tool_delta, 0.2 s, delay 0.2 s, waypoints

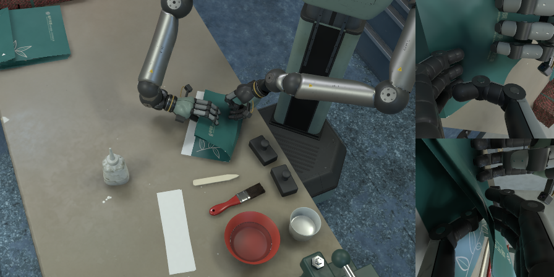R 85 1386 997, 94 29 -17, 28 -96 -5, 0, tips 0 -7 144, 23 10 147, 0 11 143, -23 11 147. L 127 1376 1047, -64 76 11, -75 -65 16, 0, tips 0 -23 107, 23 -35 146, 0 -37 147, -23 -37 147. Camera 1425, 4 83 55, 100 -5 0

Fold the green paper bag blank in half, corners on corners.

R500498500498500501500t500520486i500500500m500487495r500498500 L498488507499498499503t500500500i500491501m500493500r500492500
